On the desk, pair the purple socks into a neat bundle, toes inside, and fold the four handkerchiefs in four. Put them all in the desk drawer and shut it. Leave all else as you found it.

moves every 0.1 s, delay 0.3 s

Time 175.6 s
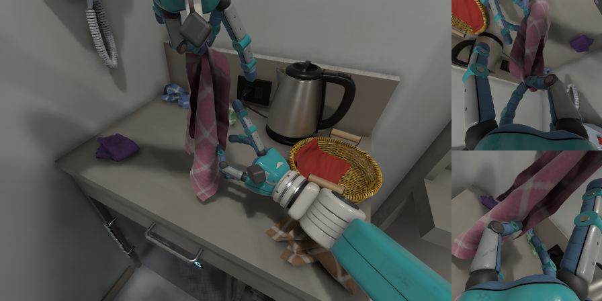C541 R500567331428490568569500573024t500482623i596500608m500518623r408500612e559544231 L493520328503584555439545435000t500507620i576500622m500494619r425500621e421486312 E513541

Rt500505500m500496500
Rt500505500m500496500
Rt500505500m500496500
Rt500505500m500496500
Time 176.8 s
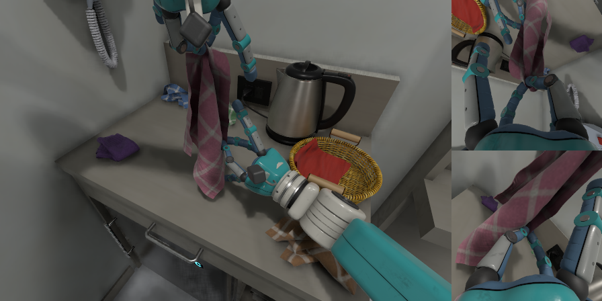C541 R500567331428490568569500573000t500497625i596500608m500508626r404500609e559544231 L493520328503584555439545435000t500507620i576500622m500494619r425500621e421486312 E513541

Rt500523484m500468476r506500505
Ri495500504m500468477r506500504
Rt500521485i495500504r505500504
Ri495500504r505500504
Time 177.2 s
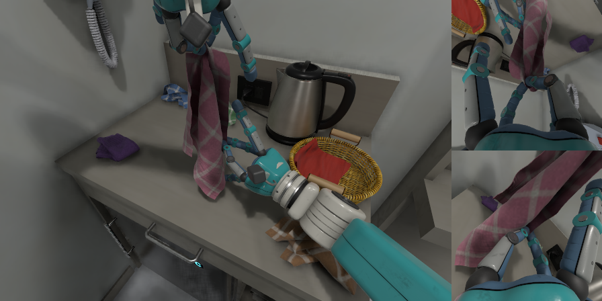C541 R500567331428490568569500573000t500497625i595500610m500507627r405500610e559544231 L493520328503584555439545435000t500507620i576500622m500494619r425500621e421486312 E513541

Ri494500504r506500504
Ri494500504
Ri494500504
Ri494500503r504500503
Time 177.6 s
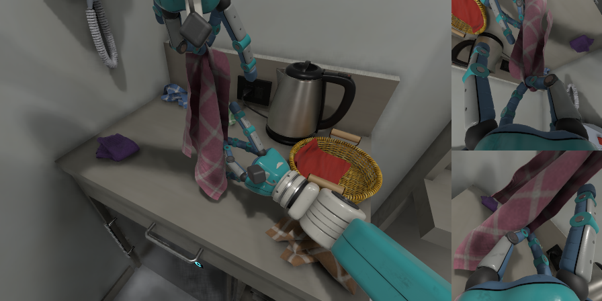C541 R500567331428490568569500573000t500498625i589500615m500506627r411500615e559544231 L493520328503584555439545435000t500507620i576500622m500494619r425500621e421486312 E513541

Rr505500503
Rr504500502
Ri496500502r500500499
Ri496500502r500500499
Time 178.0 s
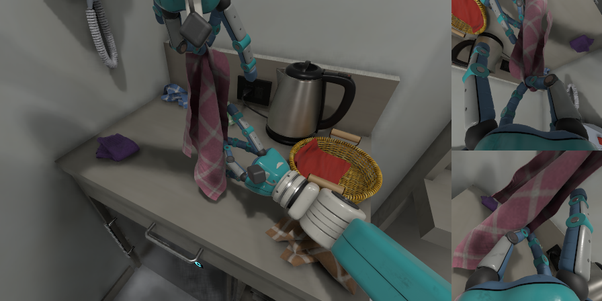C541 R500567331428490568569500573000t500498625i582500619m500506627r417500618e559544231 L493520328503584555439545435000t500507620i576500622m500494619r425500621e421486312 E513541

Rr502500501
Rr505500502
hold
hold
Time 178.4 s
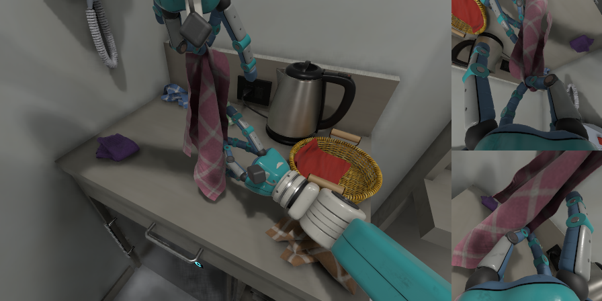C541 R500567331428490568569500573000t500498625i577500621m500506627r420500620e559544231 L493520328503584555439545435000t500507620i576500622m500494619r425500621e421486312 E513541

hold
hold
R501498498499500499500
R503497497498499498500
R506496496498498498500
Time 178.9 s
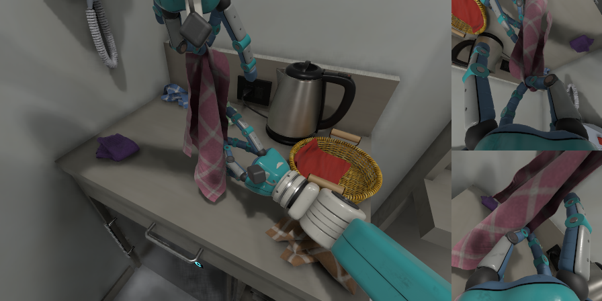C541 R500567331428490568569500573000t500498625i576500622m500506627r425500622e559544231 L493520328503584555439545435000t500507620i576500622m500494619r425500621e421486312 E513541

R506494495498498497500
R507494494497498496500
R508494493496497496500
R508494494496497496500
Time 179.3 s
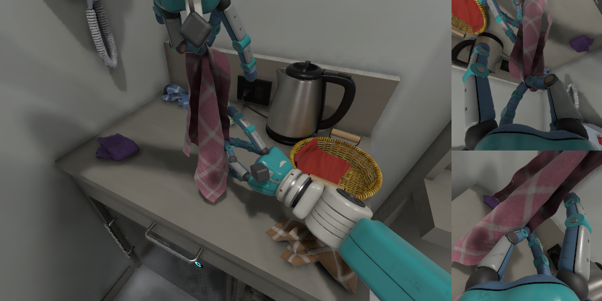C541 R501567330426493567568500574000t500498625i576500622m500506627r425500622e562545230 L493520328503584555439545435000t500507620i576500622m500494619r425500621e421486312 E513541

R508494494497497496500
R507494494497497496500
R506494494497498497500
R505495495498499498500
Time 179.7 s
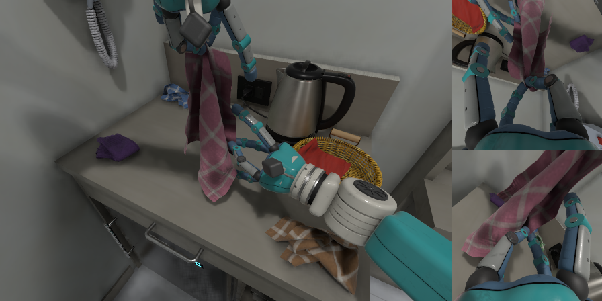C541 R504565328424500565565500576000t500498625i576500622m500506627r425500622e572545228 L493520328503584555439545435000t500507620i576500622m500494619r425500621e421486312 E513541

R504496496499499498500
R502497498499499499500
hold
hold
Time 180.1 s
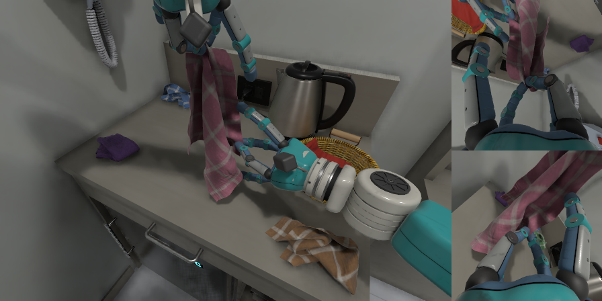C541 R507563325422507562563500578000t500498625i576500622m500506627r425500622e582543229 L493520328503584555439545435000t500507620i576500622m500494619r425500621e421486312 E513541

hold
hold
R500499499
hold
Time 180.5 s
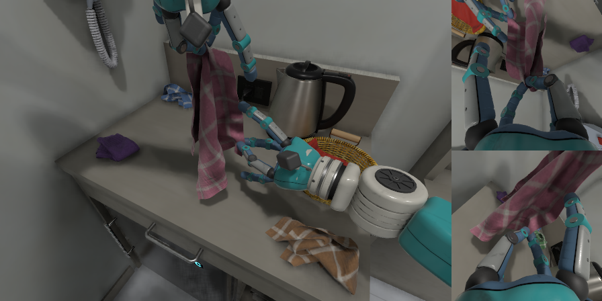C541 R508563325422509562562500578000t500498625i576500622m500506627r425500622e584543229 L493520328503584555439545435000t500507620i576500622m500494619r425500621e421486312 E513541

hold
hold
hold
hold
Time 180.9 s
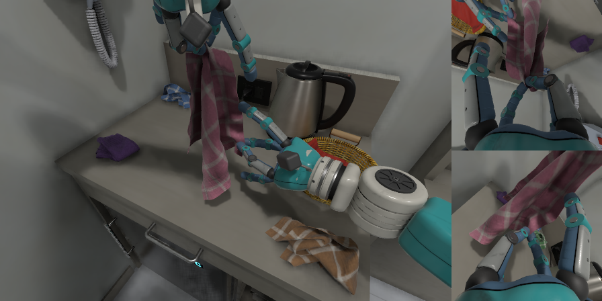C541 R508563325422509562562500578000t500498625i576500622m500506627r425500622e584543229 L493520328503584555439545435000t500507620i576500622m500494619r425500621e421486312 E513541

hold
hold
hold
hold
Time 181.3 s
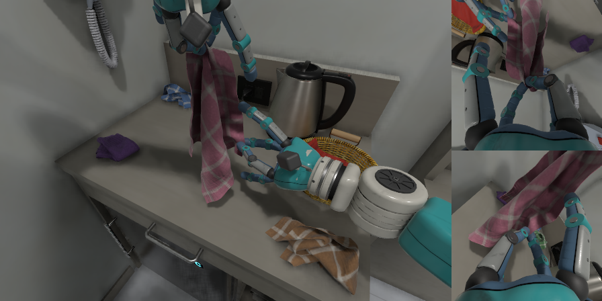C541 R508563325422509562562500578000t500498625i576500622m500506627r425500622e584543229 L493520328503584555439545435000t500507620i576500622m500494619r425500621e421486312 E513541

hold
hold
hold
hold
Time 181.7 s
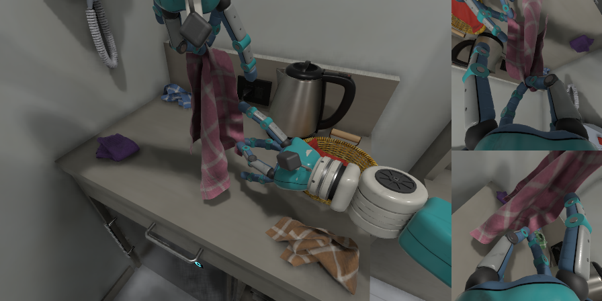C541 R508563325422509562562500578000t500498625i576500622m500506627r425500622e584543229 L493520328503584555439545435000t500507620i576500622m500494619r425500621e421486312 E513541

hold
hold
hold
hold
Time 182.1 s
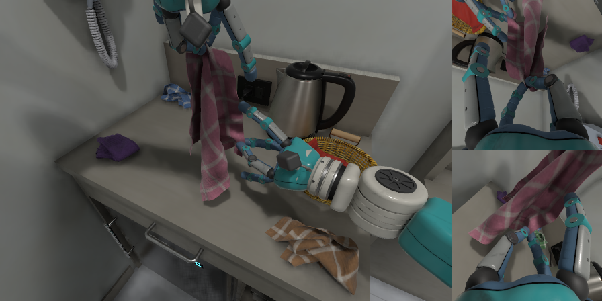C541 R508563325422509562562500578000t500498625i576500622m500506627r425500622e584543229 L493520328503584555439545435000t500507620i576500622m500494619r425500621e421486312 E513541

hold
hold
hold
hold
hold
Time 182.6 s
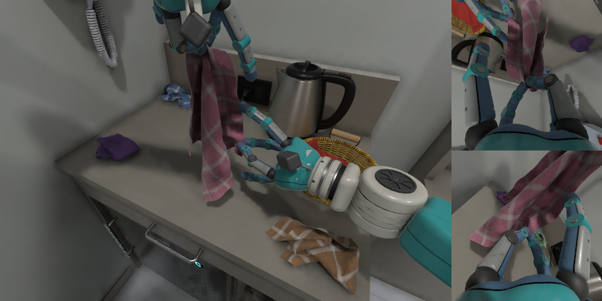C541 R508563325422509562562500578000t500498625i576500622m500506627r425500622e584543229 L493520328503584555439545435000t500507620i576500622m500494619r425500621e421486312 E513541

hold
hold
hold
hold
